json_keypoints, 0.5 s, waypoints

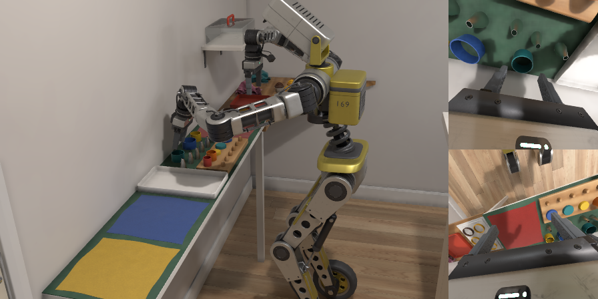R 330 -89 225, 0 0 -100, 0 100 0, 110. L 538 218 78, 26 3 -96, -10 100 0, 65. Base. Camera -356 1864 856, 36 -84 -40, -93 -37 -4
{"right": {"points": [329.8, -88.9, 344.7, 329.8, -153.9, 224.7, 329.8, -23.9, 224.7]}, "left": {"points": [506.3, 214.7, 194.1, 533.6, 259.9, 78.3, 541.7, 175.6, 78.3]}, "base": [0.0, 0.0, 0.000]}

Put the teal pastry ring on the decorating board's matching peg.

{"right": {"points": [329.7, -88.9, 344.7, 329.6, -153.8, 224.6, 329.7, -23.8, 224.7]}, "left": {"points": [513.8, 212.1, 140.8, 541.8, 257.3, 25.2, 549.8, 173.0, 25.1]}}
